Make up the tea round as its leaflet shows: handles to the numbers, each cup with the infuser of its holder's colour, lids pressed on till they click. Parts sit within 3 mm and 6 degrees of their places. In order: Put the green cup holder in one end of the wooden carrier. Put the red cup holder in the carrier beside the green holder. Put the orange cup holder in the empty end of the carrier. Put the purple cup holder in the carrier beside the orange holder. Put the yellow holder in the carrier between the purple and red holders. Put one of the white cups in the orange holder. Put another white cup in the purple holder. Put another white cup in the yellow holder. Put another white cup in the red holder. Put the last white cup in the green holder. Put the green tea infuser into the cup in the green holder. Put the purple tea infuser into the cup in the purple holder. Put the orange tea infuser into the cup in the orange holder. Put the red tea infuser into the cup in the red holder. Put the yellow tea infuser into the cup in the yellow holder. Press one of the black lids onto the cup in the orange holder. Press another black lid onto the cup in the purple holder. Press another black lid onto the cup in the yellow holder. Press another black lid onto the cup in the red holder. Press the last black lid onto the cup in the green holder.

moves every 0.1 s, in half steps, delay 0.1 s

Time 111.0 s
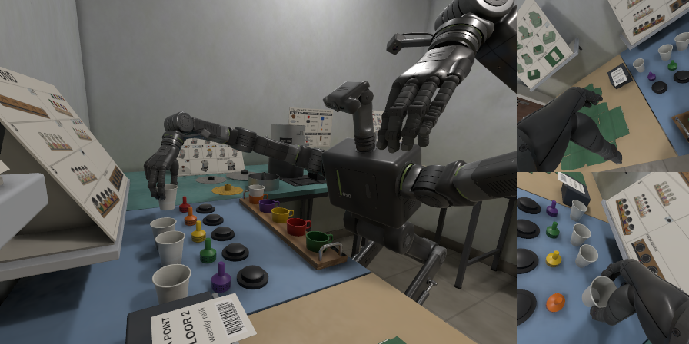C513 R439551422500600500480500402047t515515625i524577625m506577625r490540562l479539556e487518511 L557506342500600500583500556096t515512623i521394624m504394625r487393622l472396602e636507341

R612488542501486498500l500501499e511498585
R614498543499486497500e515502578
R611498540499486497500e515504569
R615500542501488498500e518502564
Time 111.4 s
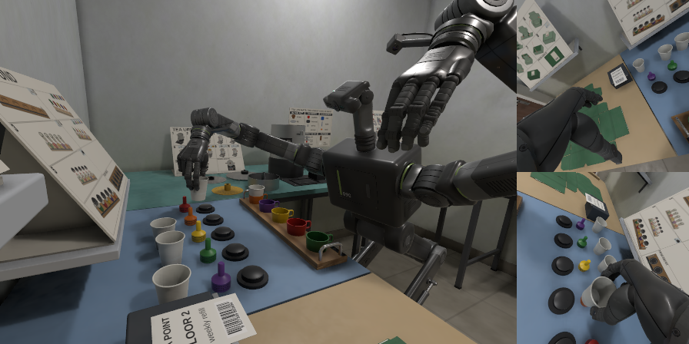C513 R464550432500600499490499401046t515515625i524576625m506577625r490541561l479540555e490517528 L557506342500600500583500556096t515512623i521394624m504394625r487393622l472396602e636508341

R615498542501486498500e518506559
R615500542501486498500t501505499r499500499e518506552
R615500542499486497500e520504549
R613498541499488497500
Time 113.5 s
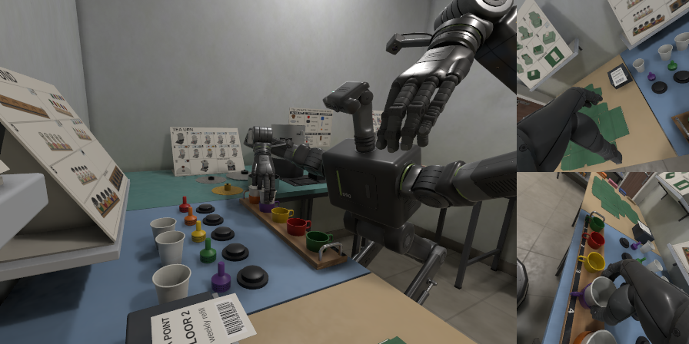C513 R510564448500600500508500400044t515517624i524576625m506576625r490541561l479540555e498524549 L557506342500600500583500556096t515512623i521394624m504394625r487393622l472396602e636507341

hold
hold
hold
hold
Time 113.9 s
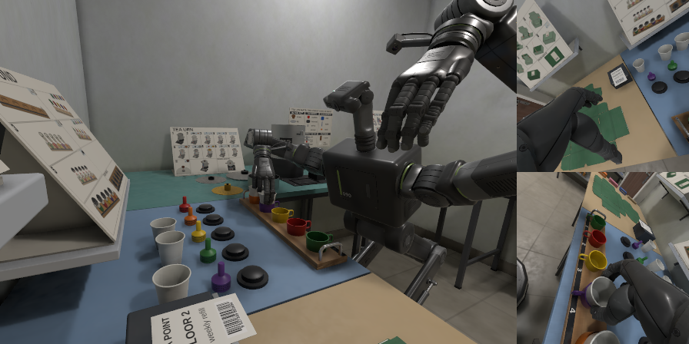C513 R510565448500600500508500400044t515517624i524576625m506576625r490541561l479540555e497525549 L557506342500600500583500556096t515512623i521394624m504394625r487393622l472396602e636507341

R503498502t500503500m500499500
R502500504t500501500i500499500
Rt500499500i500501500m500501500
Rt500499500i500502500m500502500
Rt500498500i500502500m500503500
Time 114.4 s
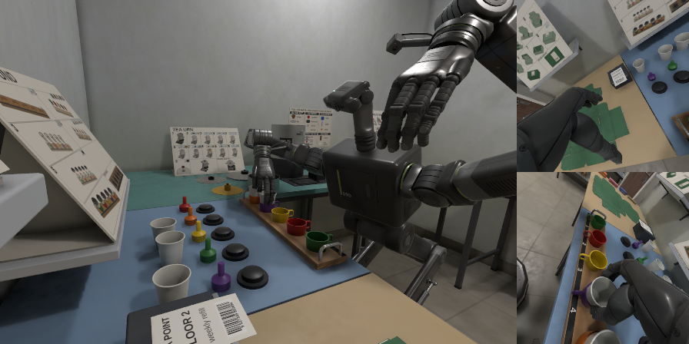C513 R510566449500600500508500400046t515516624i524577625m506577625r490541561l479540555e498525550 L557506342500600500583500556096t515512623i521394624m504394625r487393622l472396602e636507341

Rt500497500i500503500m500503500
Rt500494500i500506500m500506500r500500501l500500501
R502496501t500489500i500511500m500511500r500500502l500500502
R502484501t500488500i500512500m500512500
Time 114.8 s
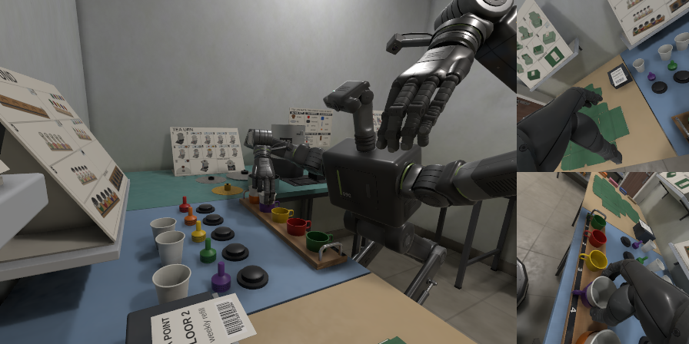C513 R510566449500600500508500400055t515512624i524582625m506582625r490541561l478540556e498525550 L557506342500600500583500556096t515512623i521394624m504394625r487393622l472396602e636507341

R501466498r500500502l500500502
R496444495500502500500r500500502
R488432488498504499500r500500502
R459446467500508500500r500500502e488470465
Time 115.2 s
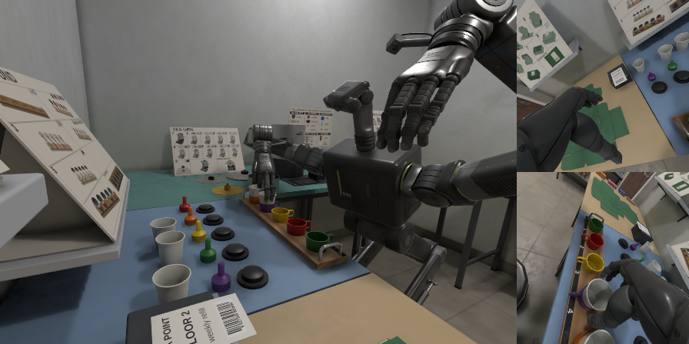C513 R509558448500600500507500400075t515501624i524592625m506592625r490541564l478540558e497522548 L557506342500600500583500556096t515512623i521394624m504394625r487393622l472396602e636507341

R430470441500510500500l501499501e478470443
R412490425500512500500e472476426
R407496422499512502500r500500501e473482424
R408498423499514502500l500499501e475486423
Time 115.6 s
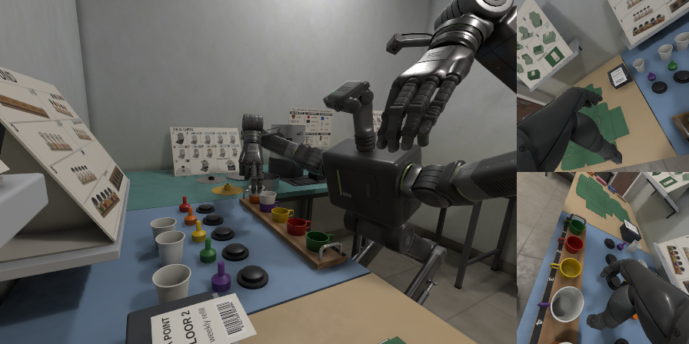C513 R495553436501600500500500400076t515501624i524592625m506592625r490541565l479540559e493517535 L557506342500600500583500556096t515512623i521394624m504394625r487393622l472396602e636508341

R408498423499514502500e477490420
R407498422499514502500e479494413
R408500423499512502500e483498411
R408500423499512502500e487500407
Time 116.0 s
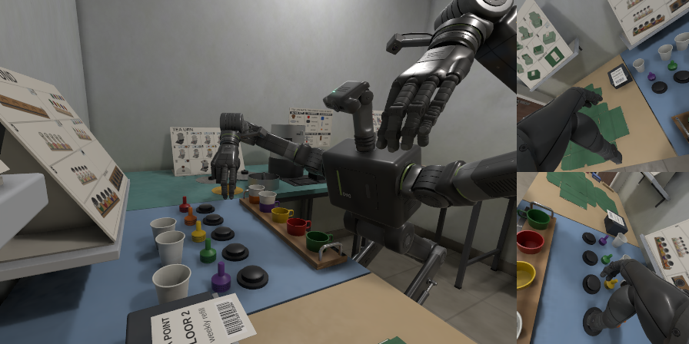C513 R477552420501600500491500400076t515501624i524592625m506592625r490541566l478539560e489515518 L557506342500600500583500556096t515512623i521394624m504394625r487393622l472396602e636507341

R408502423499514502500e492506403
R407498422499514502500e496508391
R408498423498514503500e502512385
R414502429498512503500e510520383
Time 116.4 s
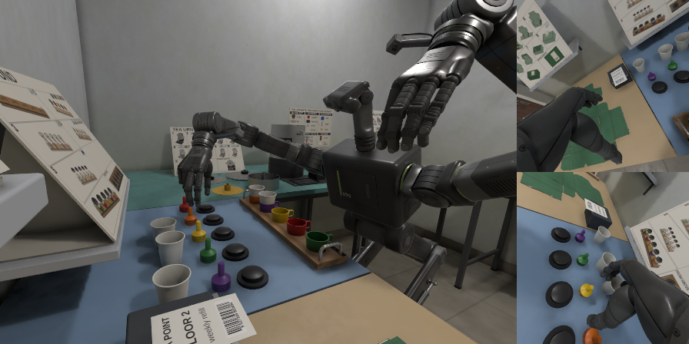C513 R458553404501600500483500402076t515501624i524592625m506592625r490541566l478539560e488516497 L557506341500600500583500556096t515512623i521394624m504394625r487393622l472396602e636507341

R420510435499512502500e520528379
R442524452499510502500e517528403
R463538472499508502500
R481530489
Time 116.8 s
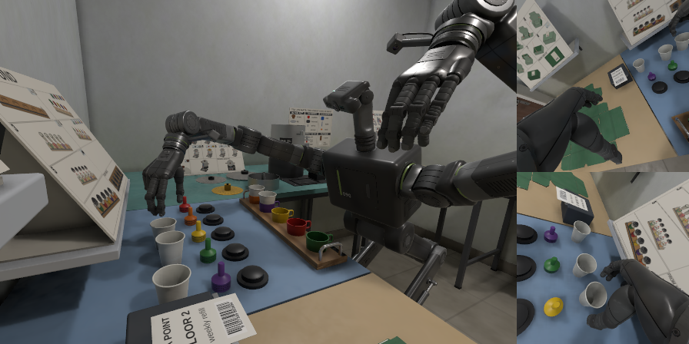C513 R444557391501600500475500403076t515501624i524592625m506592625r490541566l478539560e491521479 L557506341500600500583500556096t515512623i521394624m504394625r487393622l472396602e636508341

hold
hold
hold
hold
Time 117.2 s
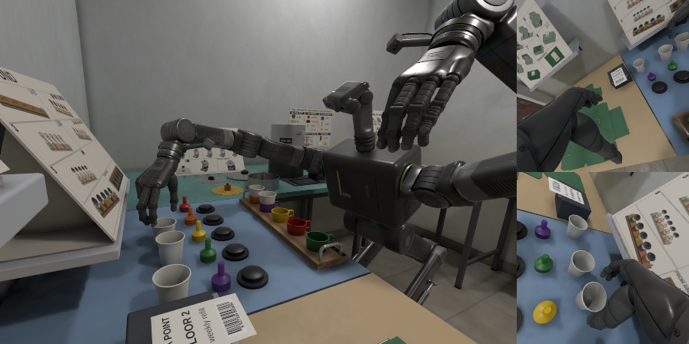C513 R443559391500600499474499403076t515501624i524592625m506592625r490541566l478539560e491522478 L557506342500600500583500556096t515512623i521394624m504394625r487393622l472396602e636508341

hold
hold
R501500505
hold
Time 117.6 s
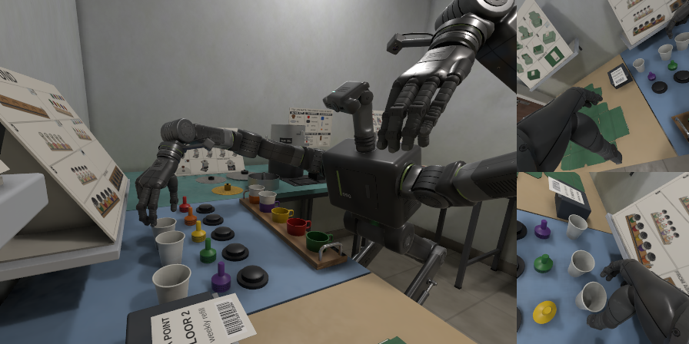C513 R443559391500600499474500403076t515501624i524592625m506592625r490541566l478539560e491522478 L557506341500600500583500556096t515512623i521394624m504394625r487393622l472396602e636508341

hold
R501498503
hold
hold
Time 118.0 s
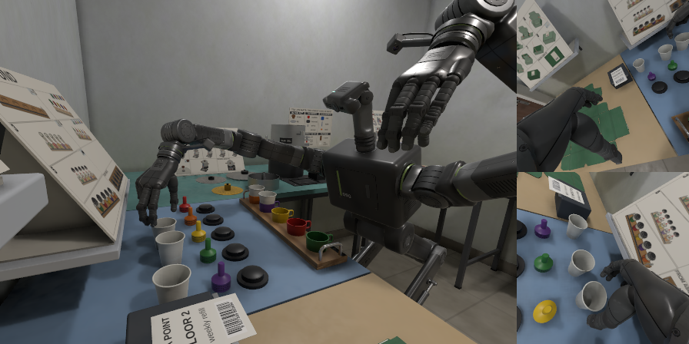C513 R442559391500600499474499403076t515501624i524592625m506592625r490541566l478539560e491522478 L557506341500600500583500556096t515512623i521394624m504394625r487393622l472396602e636508341

R503520502t500507500i500494500m500495500
R503542502
R502550504t500507500i500494500m500495500
R501534503t500506500i500494500m500495500
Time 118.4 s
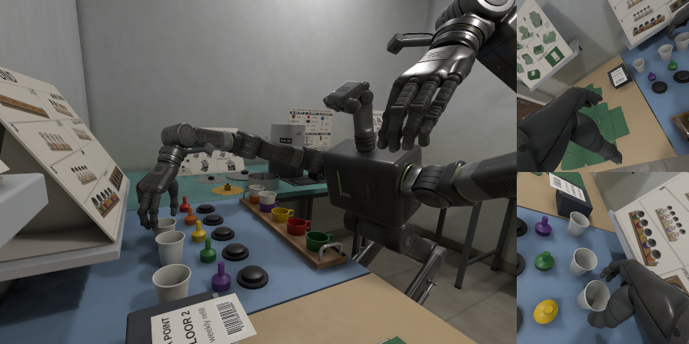C513 R443565391500600500474500403066t515507624i524587625m506588625r490541566l478539560e490525480 L557506341500600500583500556096t515512623i521394624m504394625r487393622l472396602e636508341

R501516503500502500500t500505500i500494500m500495500
R501504503t500505500i500495500m500495500
Rt500505500i500495500m500495500
Rt500505500i500495500m500495500
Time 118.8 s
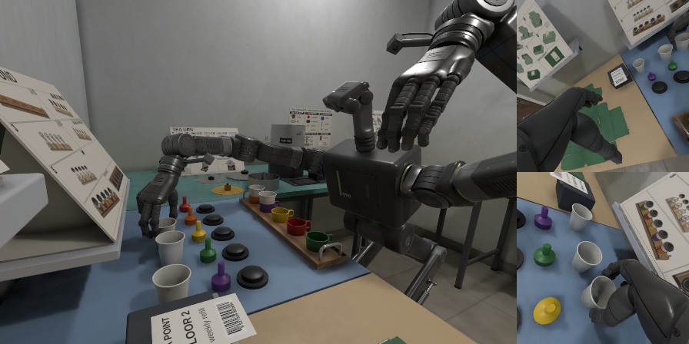C513 R443568391500600500473500404053t515513624i524580625m506582625r490541566l478539560e489526480 L557506342500600500583500556096t515512623i521394624m504394625r487393622l472396602e636508341

Ri500495500m500495500
Rt500499500i500501500m500495500
Ri500501500m500495500
Rt500503500i500499500m500499500
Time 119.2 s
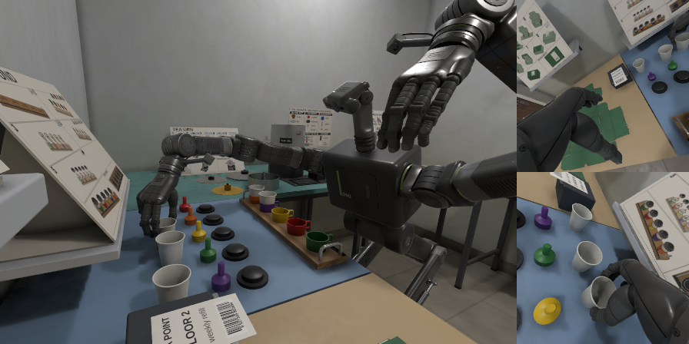C513 R442569391500600500473500404050t515513624i524579625m506577625r490541566l478539560e489526480 L557506341500600500583500556096t515512623i521394624m504394625r487393622l472396602e636508341

Rt500506500i499497500r500500498l501501498
R502494504t500507500r500500497
R502484504i500497500m500499500l501500497
R504470505m500497500r500500497l500500498
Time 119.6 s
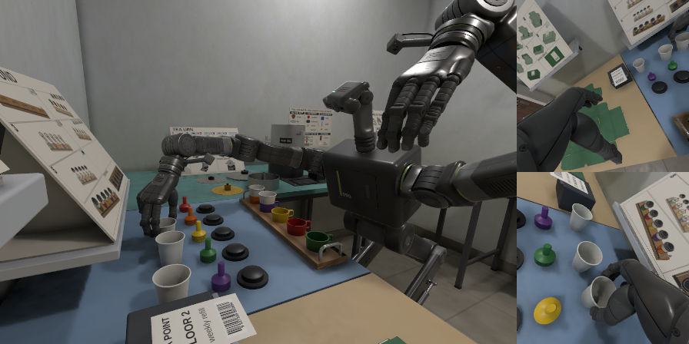C513 R443568391500600500473500404048t515515624i524578625m506578626r490541564l479539558e489526480 L557506341500600500583500556096t515512623i521394624m504394625r487393622l472396602e636508341

R510448506499498502500t500504500m500497499l500500498
R522430510r500501498l500501498e506462506
R546424525502496501500e503452534
R571430537500494500500e498450563
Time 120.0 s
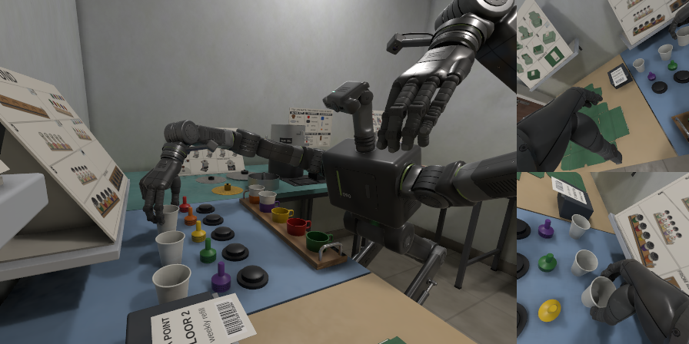C513 R447556393499600500475500403047t515515625i524577625m506577625r490541561l478540555e490519484 L557506341500600500583500556096t515512623i521394624m504394625r487393622l472396602e636507341

R591454546501494498500
R600476551501494498500
R604490552501494498500e499480581
R607494551500492500500e504480576
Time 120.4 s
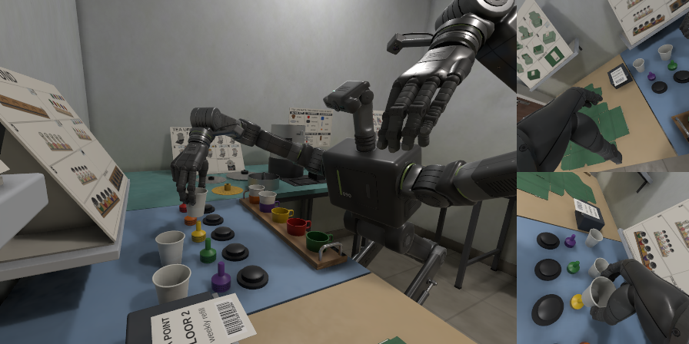C513 R466549402499600500479500402046t515515625i524577625m506577625r490541561l478540555e489512501 L557506342500600500583500556096t515512623i521394624m504394625r487393622l472396602e636507341

R607498551501492498500e507482567
R607500551501494498500t501505500i499497500m500498500e509486561
R607500551501494498500e511486557
R607498551501494498500e512486551
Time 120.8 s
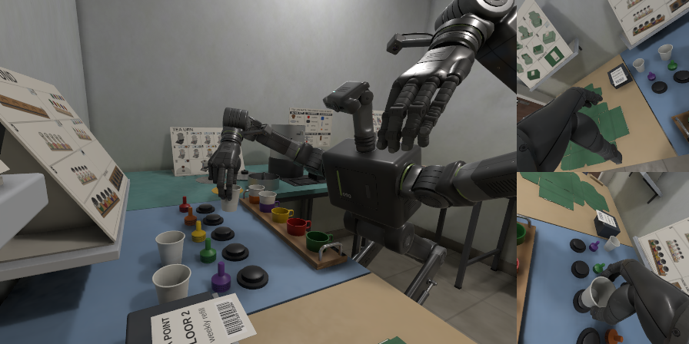C513 R490549414499600500484500401045t515516625i524577626m506576625r490541561l478540555e491508515 L557506342500600500583500556096t515512623i521394624m504394625r487393622l472396602e636507341

R607498551499492497500e511490544
R607498551501492498500e512490539
R599500549501494498500e513488533
R594506546501494498500e512490528
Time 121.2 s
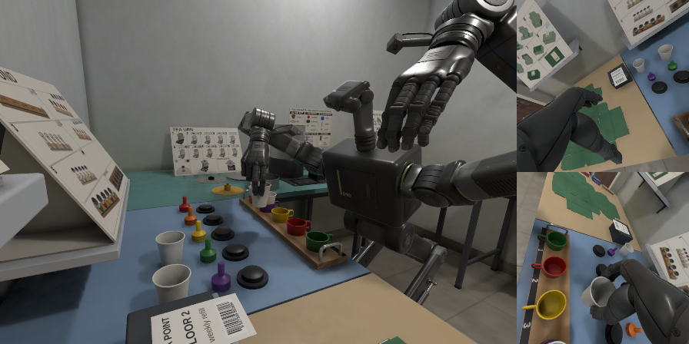C513 R508549423499600500488500401045t515516625i523576626m506576625r490541561l478540555e494505524 L557506342500600500583500556096t515512623i521394624m504394625r487393622l472396602e636507341

R576512537e509494519
R556516528501496498500e505498512
R529512514
hold
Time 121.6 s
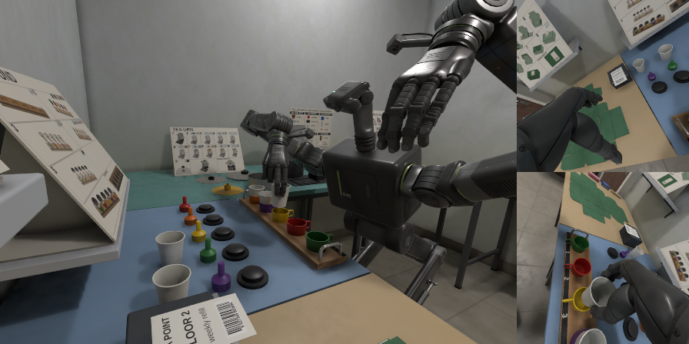C513 R520552428500600500491500400045t515516625i523576626m506576625r490541561l478540555e495504527 L557506342500600500583500556096t515512623i521394624m504394625r487393622l472396602e636508341

hold
hold
Rt499504499i500497499
hold
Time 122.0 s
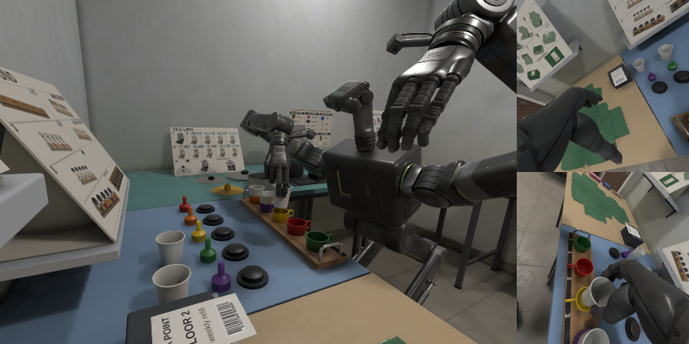C513 R520552428500600500491501400044t515517625i523576626m506576625r490541561l478540555e495504527 L557506342500600500583500556096t515512623i521394624m504394625r487393622l472396602e636508341

R502498501
R502496501
hold
hold
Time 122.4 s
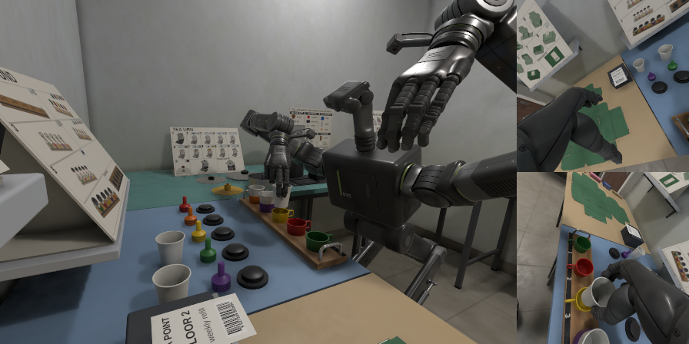C513 R520552428500600501491501400044t514517624i524576625m506576625r490541561l478540555e495504527 L557506342500600500583500556096t515512623i521394624m504394625r487393622l472396602e636508341

hold
R500508500499500502500
R500522500
R500542500
R499552502t501503500i500498500
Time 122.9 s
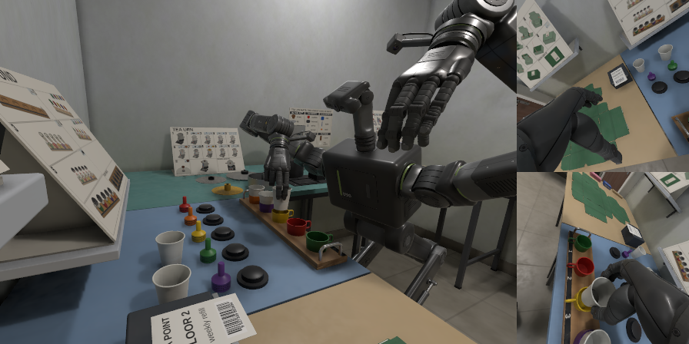C513 R520556428499600500491500400044t514517624i524576625m506576625r490541561l478540555e494506526 L557506342500600500583500556096t515512623i521394624m504394625r487393622l472396602e636508341

R501550503
R501536503497500501500
R501522503t501504500i500497500m500497500
R502510501e499500497
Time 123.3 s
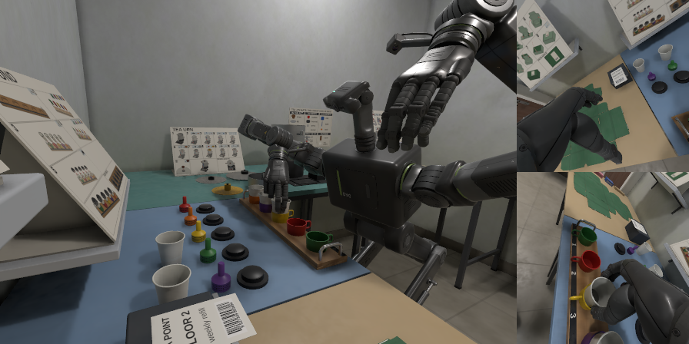C513 R520565428499600499491499400044t515517624i524576625m506576625r490541561l478540555e492509525 L557506342500600500583500556096t515512623i521394624m504394625r487393622l472396602e636508341

hold
hold
R501500503
hold
hold
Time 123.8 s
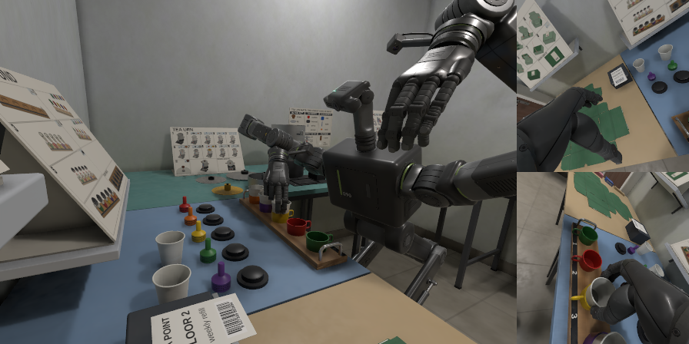C513 R520565428499600499491499400043t515517625i524575625m506575626r490541561l478540555e493509525 L557506342500600500583500556096t515512623i521394624m504394625r487393622l472396602e636507341

hold
Ri500498500m500499500
R501500503t500501500i500499500
Rt500499500i500501500m500501500
Rt500498500i500501500m500501500
Rt500498500i500502500m500502500
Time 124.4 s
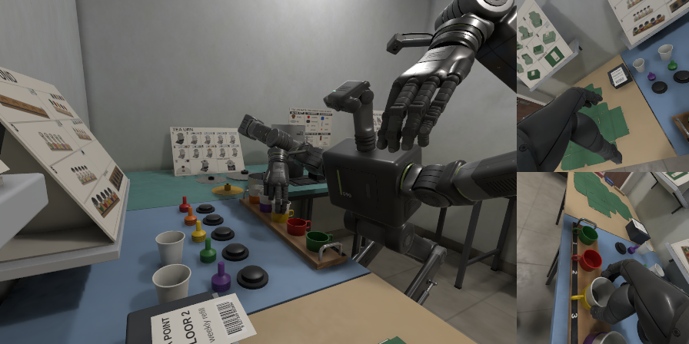C513 R520566428499600499491499400045t515516625i524576626m506575626r490541561l478540555e493509525 L557506342500600500583500556096t515512623i521394624m504394625r487393622l472396602e636507341

Rt500497500i500503500m500503500
Rt500495500i500506500m500507500r500500501l500500501
R501496503t500490500i500511500m500511500r500500502l500500502
R501484503t500488500i500513500m500514500r500499503
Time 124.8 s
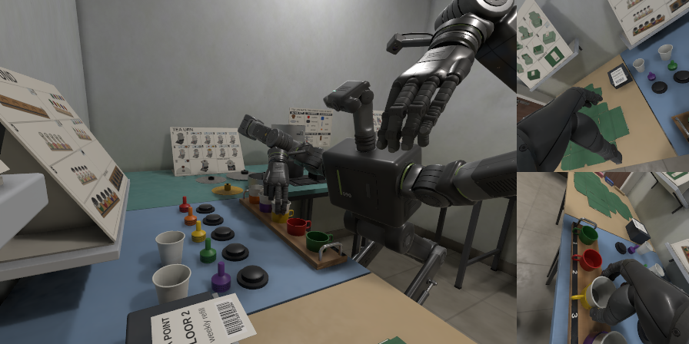C513 R520566428499600499491499400057t515510625i524582626m506583626r490541562l478540556e493509525 L557506342500600500583500556096t515512623i521394624m504394625r487393622l472396602e636507341

R502466501r500499503l500500502
R500442500500504500500r500500502l500500502
R496430495500506500500r500500502
R467446474501512498500e508476479
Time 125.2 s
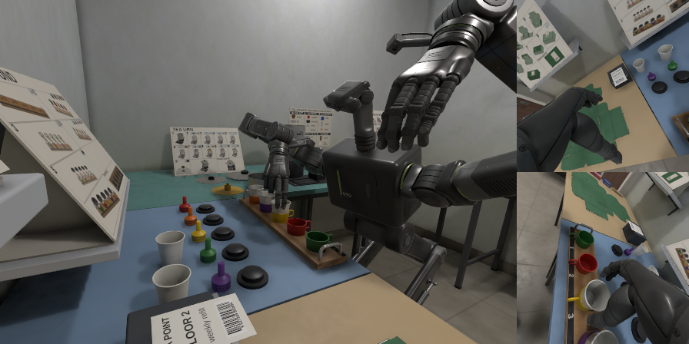C513 R519556427499600499488499401076t515501625i524592626m506593626r490541565l478540558e494506526 L557506342500600500583500556096t515512623i521394624m504394625r487393622l472396602e636507341

R436472447503516499500l501499501e497484457
R414492429501518498500e491494439
R409498426500518500500e489500436
R407498425499520502500e490502434
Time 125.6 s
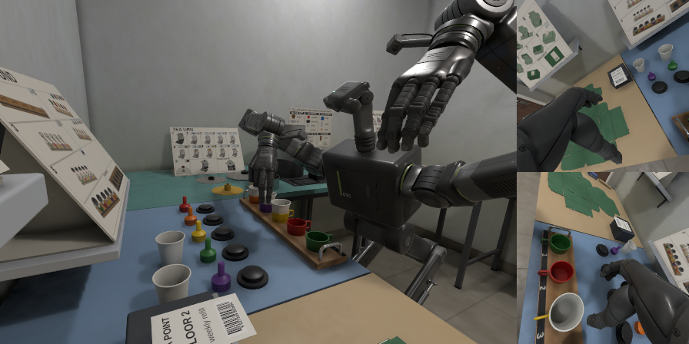C513 R504553415501600501477501403076t515501625i524592626m506593626r490540566l479539559e493504516 L557506341500600500583500556096t515512623i521394624m504394625r487393622l472396602e636508341

R409496426499520502500e491506428
R407498425499520502500e493510424
R406500424499520502500e496512419
R407500425499520502500e502512418
